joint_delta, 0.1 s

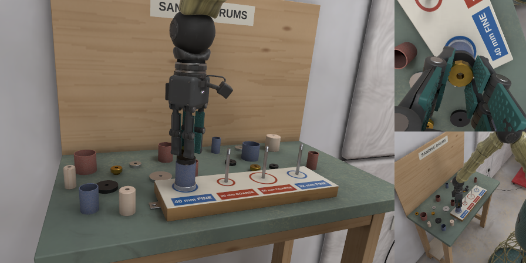R joints 147 -14 0 120 24 -29 145, 631 -145 985, 0 0 -100, -36 93 0, 25. Torso joints 672. Camera 198 245 1180, 69 -67 -27, -68 -73 5

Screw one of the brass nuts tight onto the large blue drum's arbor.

R499498499499502500504491
